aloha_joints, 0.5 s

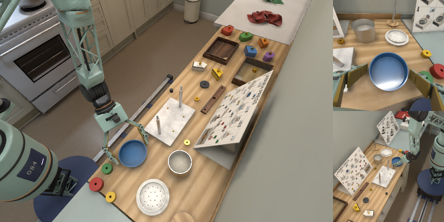R joints -32 51 140 -111 41 17, 577 95 826, 39 -47 -79, -77 -64 0, 151. Torso joints 160. Base. Camera 788 -196 1626, -6 55 -83, 100 6 -3
[-0.553, 0.889, 2.446, -1.939, 0.713, 0.288, 0.86, 0.160, 0.000, 0.000, 0.000]

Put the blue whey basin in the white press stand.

[-0.549, 0.891, 2.450, -1.965, 0.711, 0.310, 0.72, 0.161, 0.000, 0.000, 0.000]
